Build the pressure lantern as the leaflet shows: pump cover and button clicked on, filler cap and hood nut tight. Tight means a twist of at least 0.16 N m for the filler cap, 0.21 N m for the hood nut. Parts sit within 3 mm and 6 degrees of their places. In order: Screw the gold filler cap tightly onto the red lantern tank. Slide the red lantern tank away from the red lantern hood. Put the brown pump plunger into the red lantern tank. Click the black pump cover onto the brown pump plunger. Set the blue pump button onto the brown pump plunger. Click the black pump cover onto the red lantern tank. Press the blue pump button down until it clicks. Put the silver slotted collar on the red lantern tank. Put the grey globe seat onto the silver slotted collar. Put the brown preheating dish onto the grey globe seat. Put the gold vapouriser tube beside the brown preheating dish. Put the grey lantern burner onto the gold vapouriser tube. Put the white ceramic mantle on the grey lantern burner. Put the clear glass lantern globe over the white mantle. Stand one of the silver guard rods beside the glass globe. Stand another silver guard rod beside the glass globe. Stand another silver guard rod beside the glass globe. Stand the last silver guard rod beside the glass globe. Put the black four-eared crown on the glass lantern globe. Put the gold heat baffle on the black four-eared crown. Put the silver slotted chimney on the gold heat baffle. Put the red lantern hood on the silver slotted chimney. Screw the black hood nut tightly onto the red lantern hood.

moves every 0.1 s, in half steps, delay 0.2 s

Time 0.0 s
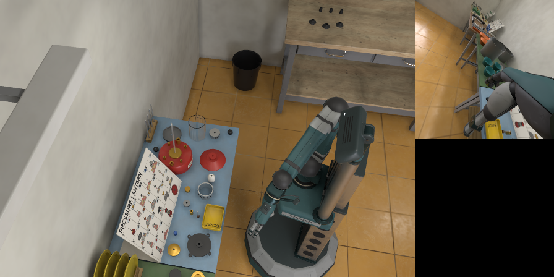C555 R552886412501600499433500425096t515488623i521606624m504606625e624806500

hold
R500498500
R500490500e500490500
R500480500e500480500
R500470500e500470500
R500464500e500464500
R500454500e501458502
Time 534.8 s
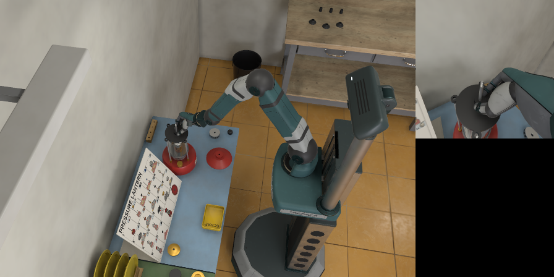C555 R461874525450583477458500591011t516528624i515564625m507544563e543758490

R500500500503496496500
hold
hold
R500500500499500498500
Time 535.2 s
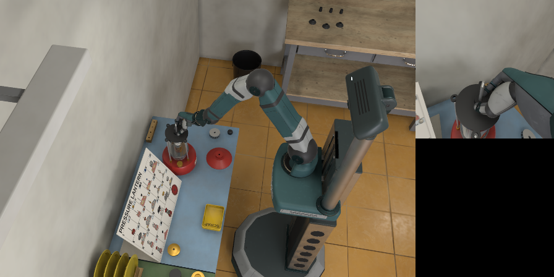C555 R461875525453585477455500589011t516528624i515564625m507544563e543757490

hold
hold
R500502500
R500504500
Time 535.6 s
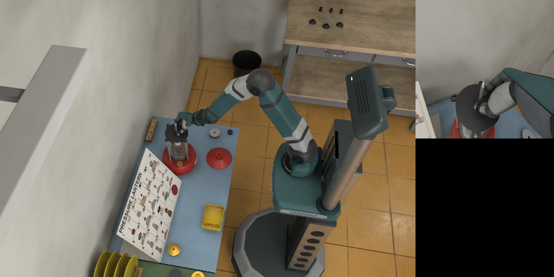C555 R461875525454586477455500589011t516528624i515564625m507544563e543757490

R500506500
R502508499
R502510499
R500510500
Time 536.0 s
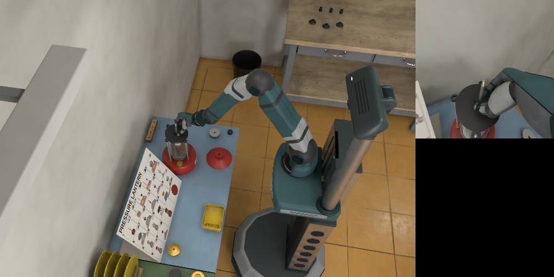C555 R461875525454586477455500589011t516528624i515564625m507544563e543758490

R500508500
hold
R502502499
hold
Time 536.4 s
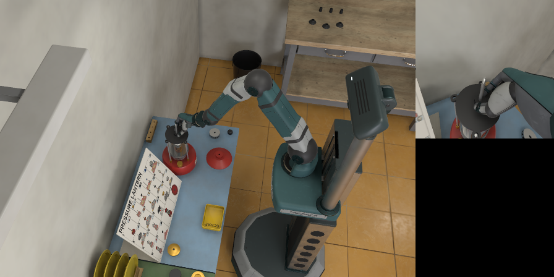C555 R461877525454586477455500589011t516528624i515564625m507544563e542759491

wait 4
R500504500
R500506500
R500504500502498499500
R500502500503496496500
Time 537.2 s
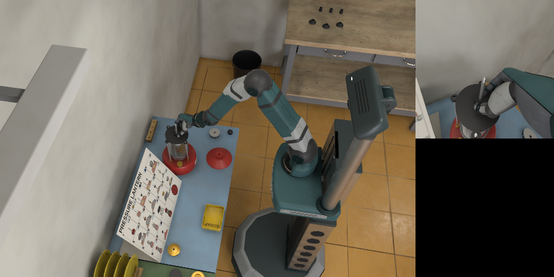C555 R461878525454586477455500589011t516528624i515564625m507544563e541759491

R500500500504494494500
R500500500504494494500
R498500501505492493500
R497500499505490491500
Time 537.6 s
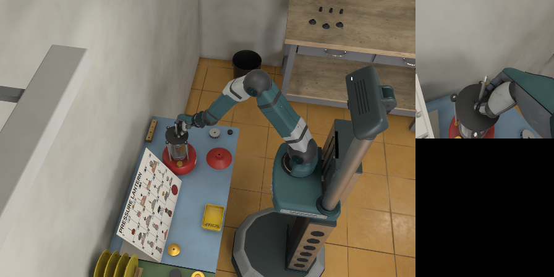C555 R461879525458588477452500588011t516528624i515564625m507544563e541760491

R497500499506490490500
R498498501505490491500
R500498500505492493500
R500500500504494496500
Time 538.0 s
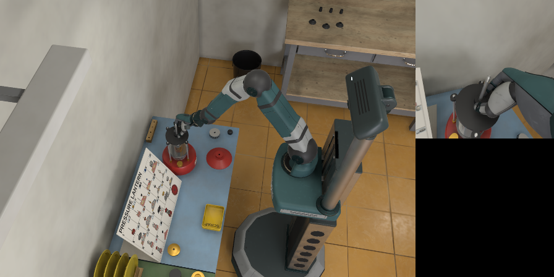C555 R461879525464591478446500584011t516528624i515564625m507544563e541760491

R500502500
R500502500501498497500
R500502500
R500502500500500500500t500516495
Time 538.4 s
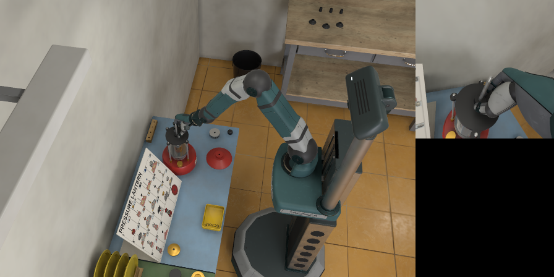C555 R461879525468592478443500582011t516528624i515564625m507544563e541760491

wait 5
R500500500t499508498i501492498
Rt500501500i500499500
R500498500t500498500i500502500
R500496500t500496500i500504500
R500488500t500490500i500511500m500500502
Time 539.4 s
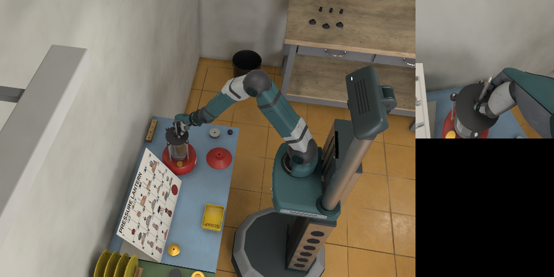C555 R461879525468592478443500582012t516528624i515564626m507544563e541760491

R500474500t499478499i500523499m500497504
R501448497t499482500i500519500m500500506
R501422493499498498500m500500506
R499400485501496497500m500500506
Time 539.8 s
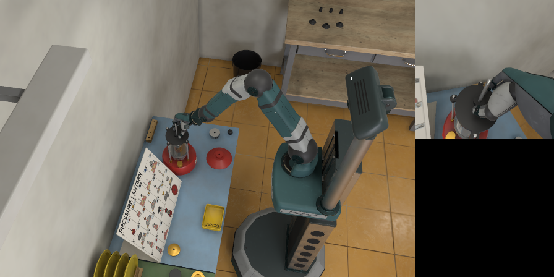C555 R461877525468592478443500582028t516518625i515576626m507544565e542758490

R499396476501494497500m499500505
R498414459503488496500
R496444442503484496500
R495490422504478494500m500500501
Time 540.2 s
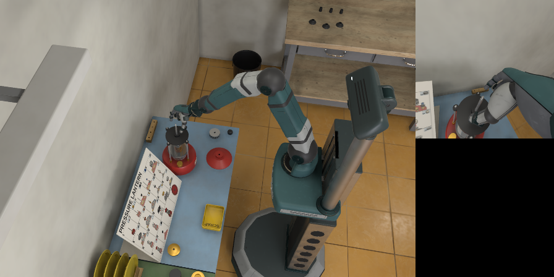C555 R461859523470593478441500581045t515506624i515588626m507543572e553750484

R493530410505472493500
R493560405505470493500
R494572407505472493500
R495578409505472493500
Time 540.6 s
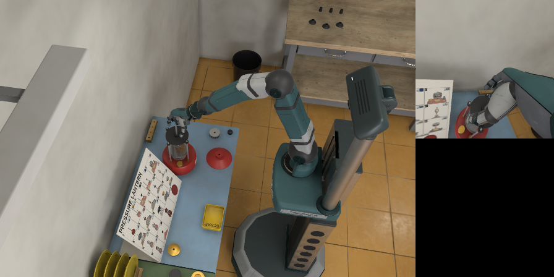C555 R461854508477595477430500571045t515505624i515588626m506543574e557747478

R495580409506470495500
R496578406509468496500
R498574405509466496500
R497570403509466496500
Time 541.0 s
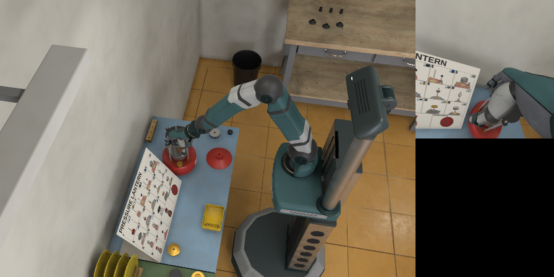C555 R460870491486597478417501555045t515505624i515588626m506543574e547751475

R497566403510464497500
R497562403513462498500
R498560405513462498500
R499558407513464498500
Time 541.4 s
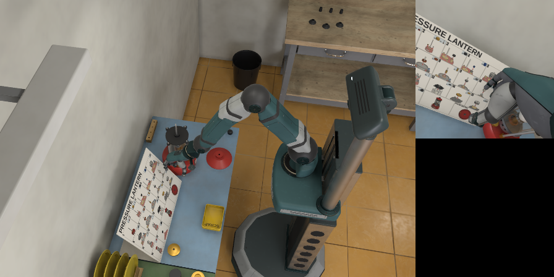C555 R460885472494598483406500534045t515505624i515588626m506543574e537758470

R500556409512464501500
R500556411512464501500
R499556411512464501500
R499560411513464503500
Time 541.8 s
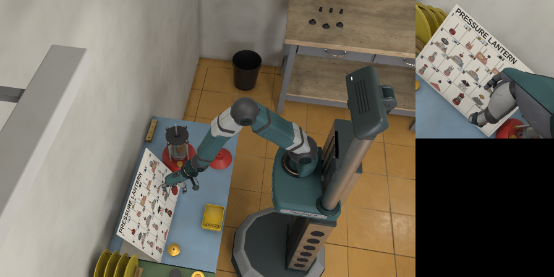C555 R460897454498600491400499508045t515505624i515588626m506543574e528766462

R501562412513462503500
R503562411513462503500
R503562411513464505500
R502564414513464505500
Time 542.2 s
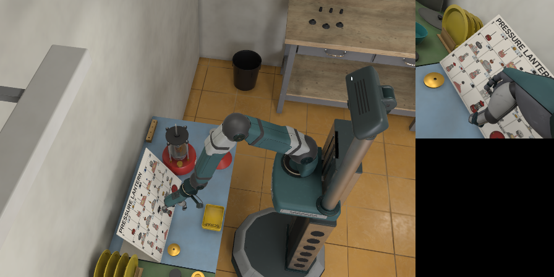C555 R460909438499600500402499482045t515505624i515588626m506543574e521775452

R502566414513464505500
R502562419512466505500
R503556429510470506500
R501542448506480504500
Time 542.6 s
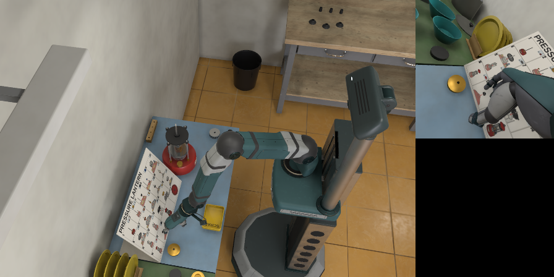C555 R460922421495599510410500457045t515505624i515588626m506543574e517787441

R502528468504488503500
R501512484501494502500
hold
hold
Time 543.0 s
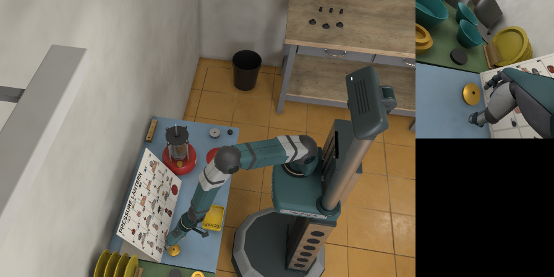C555 R460931410490599514418500443045t515505624i515588626m506543574e515796434

hold
hold
R500500500
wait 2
R496502493500498500500t500501500i500499500
R496506487t500503500i500498500m500500498
R494514483500498500500t500501500i500499500m501500500
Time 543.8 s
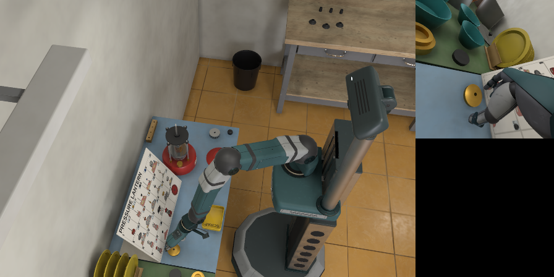C555 R460932409490598514418500442045t515505624i515588626m506543574e515797434

R496520482500498500500t500503500i500498500m500500498
R496520488500498500500t500501500m500500501
R498518496t500503500i500497500m500500499
R500514500t500501500i500499500m500500501
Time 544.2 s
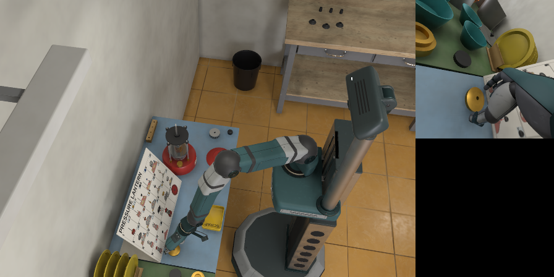C555 R459934406490598514419500441043t515507624i515586626m506543573e515800432

R500510500t500503500i500497500m500500499
Rt500499500i500501500m500500501
Rt500499500i500501500
hold
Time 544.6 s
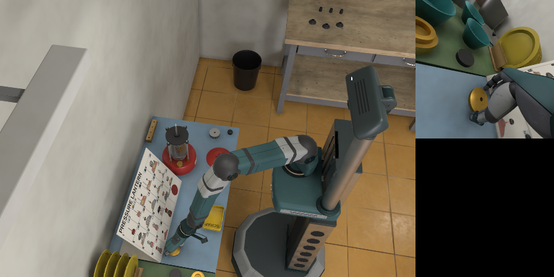C555 R458937406490598514420500440039t515509624i515584626m506543573e514803431

hold
Rt500504500i500496500
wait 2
Rt500504500i500495500
Ri500495500
Rt500499500i500499500
Rt501503500i501497500m500500499
Ri501496500m500500497
Rt501505500
R500500500m500500497
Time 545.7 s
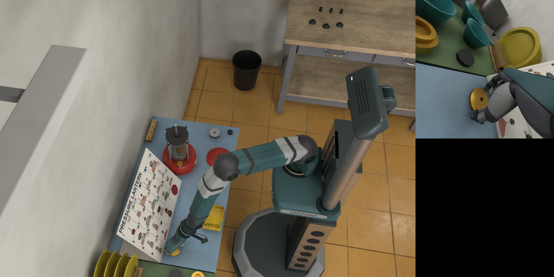C555 R458938406489598514420500440035t515512625i515581626m506543573e514803431

R500498500i500495500m500500497
hold
R500498500m500500498
R500496500
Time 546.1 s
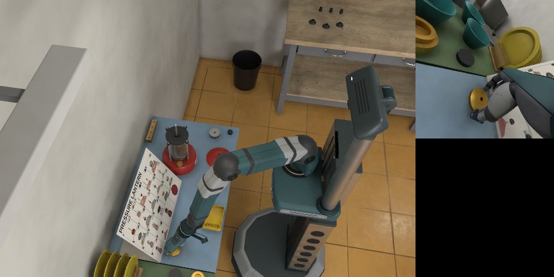C555 R458937406490598514420500440034t515512625i515580626m506543569e514803431

R500494500
R500494500
R500494500t500505499i501495499
R500492500t499506499i501495499
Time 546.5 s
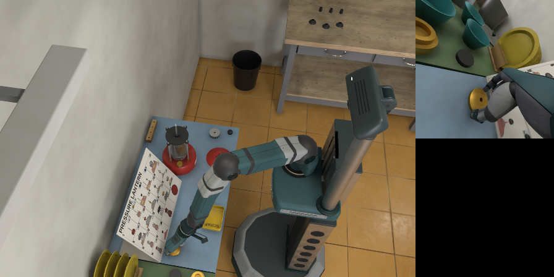C555 R458937406490598514420500440034t515513625i515579626m506543568e514802431

R500490500t500505499i501495499
R500488500t500504500i500496500
Ri500497500
Rt500503500i500497500
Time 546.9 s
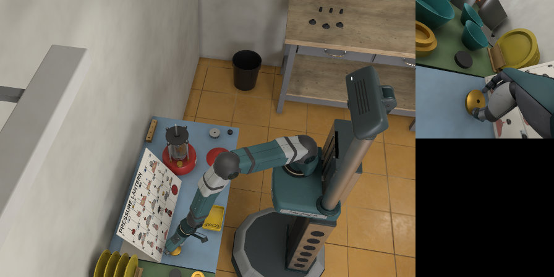C555 R458935406490598514420500440025t515518624i516574625m506543568e515801432

Rt500503500i500496500m500500506
Rt500504500
Ri500497500
Rt500503500i500497500
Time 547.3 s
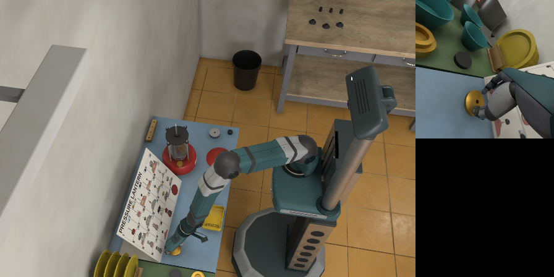C555 R458934406490598514420500440020t515521624i516570625m506543571e515800432

Rt500503500i500496500
Rt500503500
Rt500503500i500496500
Rt500503500i500496500
Rt500503500
Rt500503500i500496500
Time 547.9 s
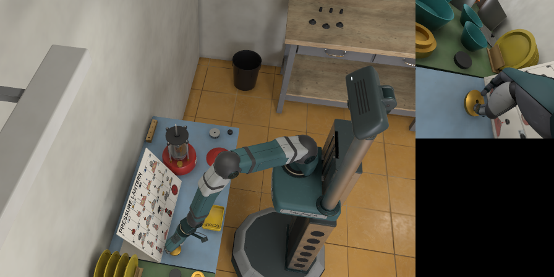C555 R458934406490598514420500440013t516526624i516564625m506543574e515800432

Rt500498500i500496500
Ri500496500
Ri500496500
Ri500496500
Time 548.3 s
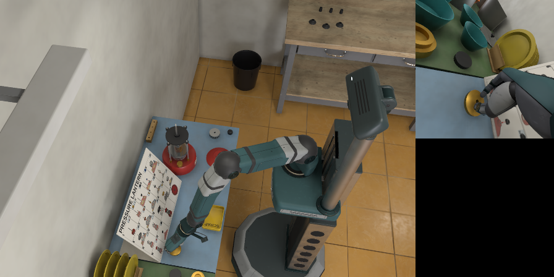C555 R458934406490598514420500440009t516528624i516560625m506543574e515800432

Ri501496500
Ri501495500
Ri501495500
Rt500502500i500498500
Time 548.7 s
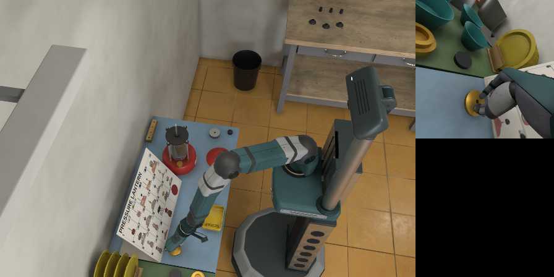C555 R458934406490598514420500440009t515526624i516555625m506543574e515800432

Rt500506499i500496498m500500498
Rm500500497
Rt500505499m500500497
Rt500503501i500501501m500500502
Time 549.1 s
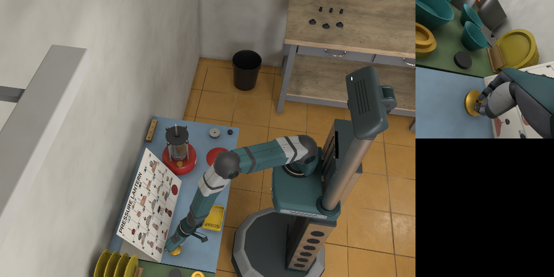C555 R458934406490598514420500440003t516529624i517550625m506543573e515800432

hold
Rt500502501
Rt500505500
R500498500t499495500i498512501
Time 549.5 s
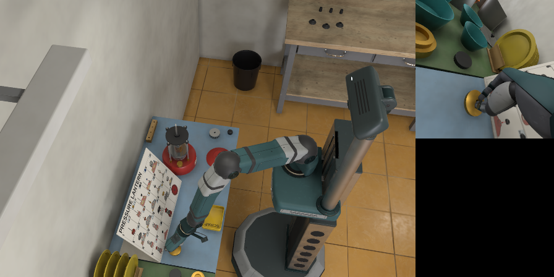C555 R458934406490598514420500440000t516533624i517551625m506543574e515800432

Rt499482500i498528500
R500496500t500474500i499528500
Ri499524500
Ri500512500
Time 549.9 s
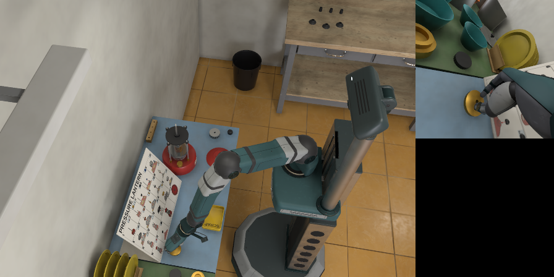C555 R458934405490598514420500440016t515524625i515567626m506544574e515800432

R501498502t500496500
R501500502
R504506504
R504514504
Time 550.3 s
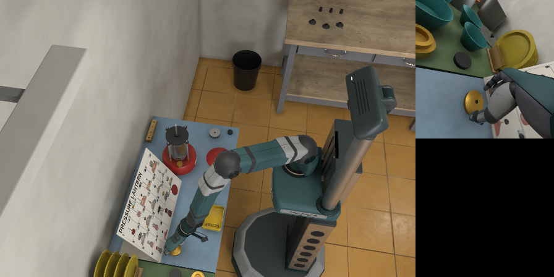C555 R458934406490598514420500440040t515509624i515585626m506544574e515800432

R504518504502500499500
R501516502
R501512502
R500506500
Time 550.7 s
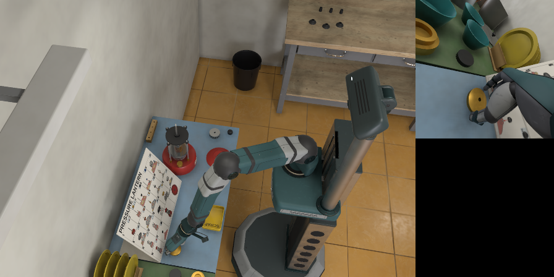C555 R459936406490598514420501440041t515509625i515585626m506544574e514801432

hold
hold
R500502500
hold
hold
Ri500501499
R500504500
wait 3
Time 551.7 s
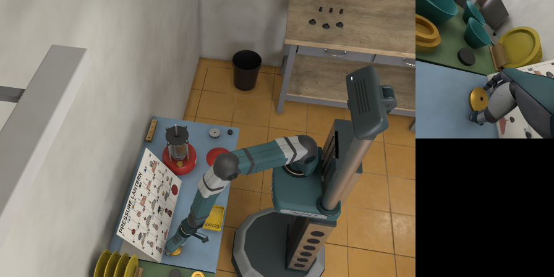C555 R459938406490598514420500440041t515508625i515585625m506544574e514803432

hold
Ri500501501
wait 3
Rt500504500i501496500
hold
Ri500496500
R501502502t500504500i500495500
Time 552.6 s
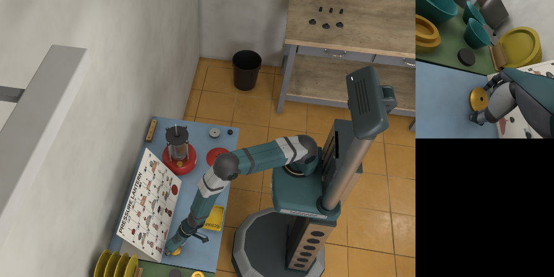C555 R459938406490598514420500440040t515509625i515584626m506544574e514803431

hold
Rt500504500i500495500
Rt500499500i500495500
Rt500500499i500498500
Rt500503500i501496500m500500498
Ri501497500m500500497
Rt500505500i501496500m500500497
Ri501495500m500500497
